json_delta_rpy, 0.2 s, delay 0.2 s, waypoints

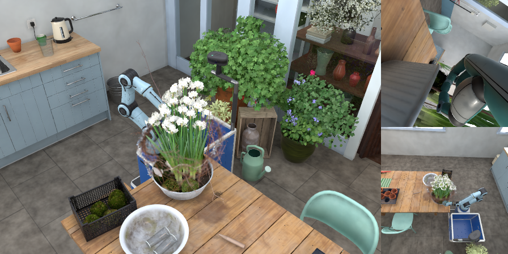R 269 436 931, 73 67 -14, -68 73 -1, 0, tips 22 46 128, 23 63 130, 8 54 74, -12 52 66, -27 50 61. Camera 1386 1599 2360, -54 -58 -61, -73 69 0

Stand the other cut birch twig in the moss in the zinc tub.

{"arm": {"position": {"x": 0.2, "y": 0.1, "z": -7.8}, "thumb": {"thumb_x": 1.6, "thumb_y": 10.1, "thumb_z": -5.9}, "index": {"index_x": 0.9, "index_y": -8.0, "index_z": -4.8}, "middle": {"middle_x": 0.0, "middle_y": 0.0, "middle_z": 0.1}, "ring": {"ring_x": 0.0, "ring_y": 0.1, "ring_z": -0.4}, "little": {"little_x": 0.5, "little_y": 0.0, "little_z": 0.0}}}
